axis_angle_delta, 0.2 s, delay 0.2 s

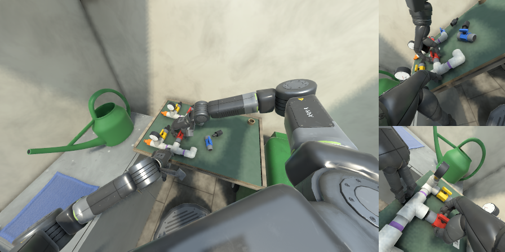R 459 -121 43, 0 -1 -100, 63 78 -1, 25, tips 16 25 124, 22 66 125, 6 66 125, -10 43 56, -22 42 51. L 320 -18 39, 0 0 -100, -88 48 0, 96, tips 15 12 123, 24 -106 124, 6 -106 125, -10 -40 66, -21 -39 60. Base. Head -20 49. Camera 66 -28 599, 61 -23 -76, -35 -94 0

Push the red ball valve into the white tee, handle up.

right position: -1.0 0.8 -0.1; rotation: 0.03 0.05 1.00 1.5; gripper: 1.1; thumb: 0.3 3.5 -1.4; index: -0.2 -2.0 -0.7; middle: -0.1 -1.6 -0.7; ring: 0.0 0.0 0.0; little: 0.1 -0.1 0.1
left position: 0.0 -0.2 0.1; rotation: 0.07 0.12 0.99 0.5; thumb: 0.0 0.0 0.0; index: 0.0 0.0 0.0; middle: 0.0 0.0 0.0; ring: 0.0 0.0 0.0; little: 0.0 0.0 0.0
